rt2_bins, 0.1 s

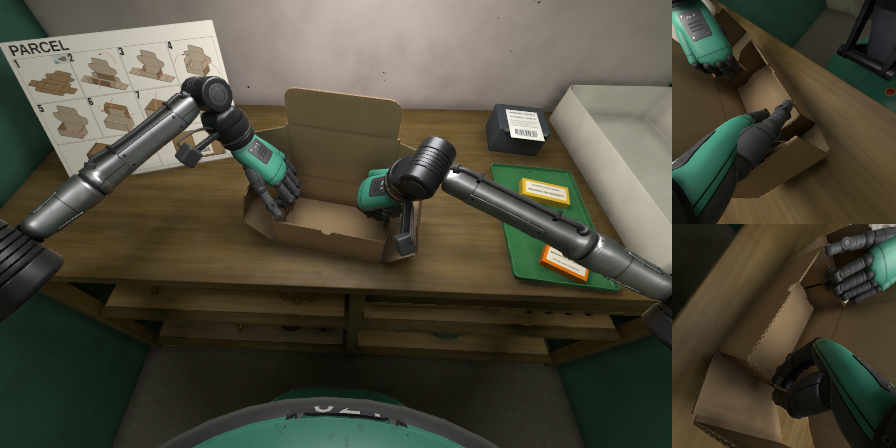R 479 -78 60, 32 -39 -86, 31 90 -30, 3, tips 14 35 124, 24 53 125, 6 53 125, -10 43 56, -22 42 51. L 498 181 71, 7 27 -96, 16 95 28, 0, tips 65 -96 79, 23 -80 105, 5 -84 111, -13 -77 105, -32 -69 91. Base. Head 3 50. Camera 105 4 541, 58 4 -81, 6 -100 0

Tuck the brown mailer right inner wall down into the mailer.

0 128 128 128 128 128 128 232 128 126 128 128 130 128 128 131 128 128 128 128 128 128 128 128 128 128 128 128 128 255 128 128 128 128 128 129 128 128 128 128 128 128 128 128 128 128 128 128 128 128
